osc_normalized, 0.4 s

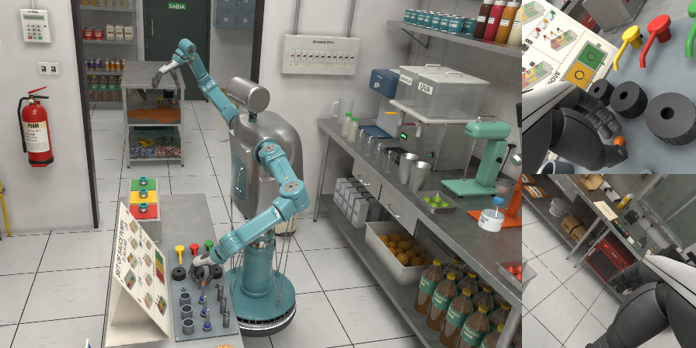R 403 -408 487, 0 0 -100, 100 0 0, 96, tips 15 -12 123, 21 106 124, 4 106 125. L 427 528 23, 0 -1 -100, -81 59 0, 18, tips 15 -31 125, 24 -63 126, 7 -65 125. Base. Camera 731 1739 1039, -34 -84 -42, -94 34 8

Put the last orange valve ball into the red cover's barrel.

[0.000, 0.000, 0.000, 0.000, 0.000, 0.000, -1.00, 0.000, 0.000, 0.000, 0.000, 0.000, 0.000, 0.000, 0.000, 0.000, 0.001, 0.003, -0.058, 0.000, 0.000, 0.000, 1.00, 0.001, -0.021, -0.004, 0.001, 0.034, -0.004, 0.000, 0.047, 0.001, 0.000, 0.000, 0.000]
